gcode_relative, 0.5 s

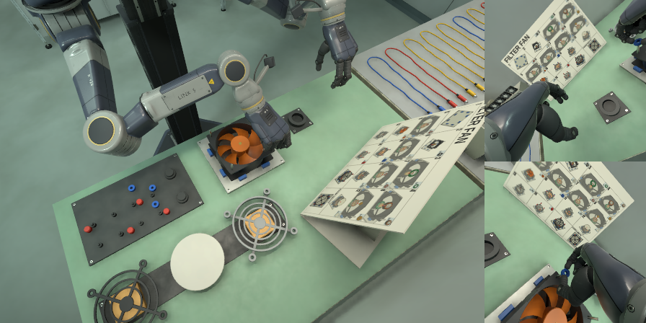R 506 105 89, 1 1 -100, 94 35 1, 6, tips 18 32 106, 18 61 108, 6 45 64, -10 42 57, -22 42 52. L 422 350 146, 1 0 -100, -100 0 -1, 62, tips 15 -8 124, 23 -85 125, 6 -85 125, -10 -40 66, -22 -39 60. Base. Camera 785 -153 680, -40 24 -88, 51 86 0

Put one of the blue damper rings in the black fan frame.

T1 G91 G1 X-0.7 Y-1.3 Z-5.3 A0.0 B0.0 C0.0 S0.0
